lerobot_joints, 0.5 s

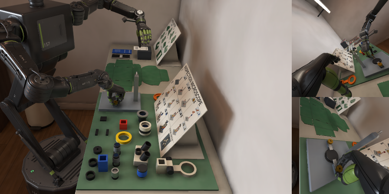R joints 67 18 -96 96 61 -44 9, 394 88 57, -1 -1 -100, 26 97 -1, 18, tips 15 32 123, 24 65 125, 6 64 124, -10 41 57, -21 40 52. L joints 74 107 -87 101 163 -55 -90, 358 430 275, 32 -38 -87, -55 67 -50, 96, tips 15 12 123, 21 -106 124, 4 -106 125, -13 -107 122, -28 -104 102. Torso joints 438. Base. Camera 998 -788 778, -37 76 -54, 88 47 6
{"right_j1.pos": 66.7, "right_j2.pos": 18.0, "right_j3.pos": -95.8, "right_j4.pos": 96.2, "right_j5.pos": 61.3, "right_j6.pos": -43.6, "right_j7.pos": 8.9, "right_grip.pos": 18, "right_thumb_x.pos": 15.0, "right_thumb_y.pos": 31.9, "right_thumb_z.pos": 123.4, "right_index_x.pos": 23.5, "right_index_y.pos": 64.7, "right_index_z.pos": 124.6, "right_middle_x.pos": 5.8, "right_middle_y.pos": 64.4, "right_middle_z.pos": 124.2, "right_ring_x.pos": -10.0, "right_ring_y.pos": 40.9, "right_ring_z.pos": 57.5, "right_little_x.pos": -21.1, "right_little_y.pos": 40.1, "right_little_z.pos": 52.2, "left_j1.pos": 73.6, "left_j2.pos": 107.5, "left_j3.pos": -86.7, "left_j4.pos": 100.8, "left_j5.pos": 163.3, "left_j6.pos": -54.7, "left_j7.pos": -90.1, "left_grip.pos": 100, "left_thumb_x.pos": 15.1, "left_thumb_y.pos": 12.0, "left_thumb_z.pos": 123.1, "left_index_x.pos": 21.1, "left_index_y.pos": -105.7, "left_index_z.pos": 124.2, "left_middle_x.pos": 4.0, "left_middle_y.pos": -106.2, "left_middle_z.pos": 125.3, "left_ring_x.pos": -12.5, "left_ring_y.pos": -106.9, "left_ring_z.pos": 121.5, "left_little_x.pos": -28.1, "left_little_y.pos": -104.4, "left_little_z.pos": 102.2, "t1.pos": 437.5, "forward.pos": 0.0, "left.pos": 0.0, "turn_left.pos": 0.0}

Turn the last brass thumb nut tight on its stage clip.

{"right_j1.pos": 51.5, "right_j2.pos": 10.1, "right_j3.pos": -86.2, "right_j4.pos": 103.4, "right_j5.pos": 17.9, "right_j6.pos": -82.4, "right_j7.pos": 71.3, "right_grip.pos": 3, "right_thumb_x.pos": 16.9, "right_thumb_y.pos": 49.4, "right_thumb_z.pos": 117.4, "right_index_x.pos": 22.5, "right_index_y.pos": 55.8, "right_index_z.pos": 122.6, "right_middle_x.pos": 5.5, "right_middle_y.pos": 56.3, "right_middle_z.pos": 121.1, "right_ring_x.pos": -10.2, "right_ring_y.pos": 41.7, "right_ring_z.pos": 56.7, "right_little_x.pos": -21.0, "right_little_y.pos": 41.0, "right_little_z.pos": 51.7, "left_j1.pos": 73.6, "left_j2.pos": 107.4, "left_j3.pos": -86.7, "left_j4.pos": 100.8, "left_j5.pos": 163.3, "left_j6.pos": -54.7, "left_j7.pos": -90.1, "left_grip.pos": 100, "left_thumb_x.pos": 15.1, "left_thumb_y.pos": 12.0, "left_thumb_z.pos": 123.1, "left_index_x.pos": 21.1, "left_index_y.pos": -105.7, "left_index_z.pos": 124.2, "left_middle_x.pos": 4.0, "left_middle_y.pos": -106.2, "left_middle_z.pos": 125.3, "left_ring_x.pos": -12.5, "left_ring_y.pos": -106.9, "left_ring_z.pos": 121.5, "left_little_x.pos": -28.1, "left_little_y.pos": -104.4, "left_little_z.pos": 102.2, "t1.pos": 437.5, "forward.pos": -0.1, "left.pos": -0.1, "turn_left.pos": 0.0}
